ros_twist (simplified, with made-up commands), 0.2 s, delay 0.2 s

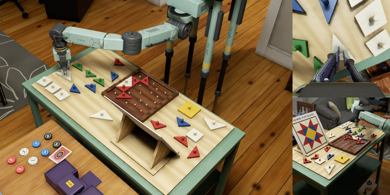R 777 -313 863, 0 0 -100, 85 -53 0, 11. Base. Camera 1541 945 2038, -54 -48 -69, -68 73 3

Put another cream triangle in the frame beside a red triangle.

twist: {linear: {x: 0.001, y: 0.000, z: 0.046}, angular: {x: 0.00, y: 0.00, z: 0.00}}
gripper: {position: 0.001}
cmd_vel: {linear: {x: 0.000, y: 0.000}, angular: {z: 0.00}}
